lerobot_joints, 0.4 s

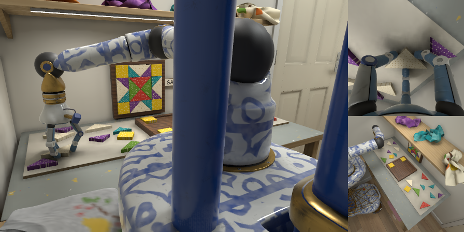R joints 12 85 77 90 -85 78 -13, 501 264 27, 0 -1 -100, 0 100 -1, 43, tips 0 -29 147, 25 14 147, -26 14 146. Torso joints 545. Base. Camera -238 275 339, 84 -45 -29, -47 -88 2
{"j1.pos": 11.9, "j2.pos": 85.0, "j3.pos": 77.3, "j4.pos": 90.3, "j5.pos": -84.9, "j6.pos": 77.7, "j7.pos": -13.0, "grip.pos": 30, "thumb_x.pos": 0.0, "thumb_y.pos": -29.3, "thumb_z.pos": 146.6, "index_x.pos": 25.2, "index_y.pos": 14.3, "index_z.pos": 146.8, "middle_x.pos": -25.8, "middle_y.pos": 14.4, "middle_z.pos": 146.5, "t1.pos": 544.5, "forward.pos": 0.0, "left.pos": 0.0, "turn_left.pos": 0.0}

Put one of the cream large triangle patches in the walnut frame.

{"j1.pos": 16.1, "j2.pos": 82.2, "j3.pos": 80.7, "j4.pos": 93.3, "j5.pos": -82.8, "j6.pos": 80.5, "j7.pos": -17.9, "grip.pos": 19, "thumb_x.pos": 0.0, "thumb_y.pos": -26.1, "thumb_z.pos": 145.6, "index_x.pos": 20.7, "index_y.pos": 11.8, "index_z.pos": 145.0, "middle_x.pos": -21.1, "middle_y.pos": 12.0, "middle_z.pos": 144.9, "t1.pos": 544.3, "forward.pos": 0.0, "left.pos": 0.1, "turn_left.pos": 0.0}
